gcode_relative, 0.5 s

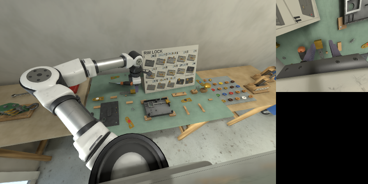R 683 -77 70, 0 -1 -100, -100 2 0, 45. Base. Head -10 50. Camera 246 -13 550, 63 -11 -77, -17 -99 0

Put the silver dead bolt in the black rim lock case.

G91 G1 X17.0 Y24.8 Z-20.3
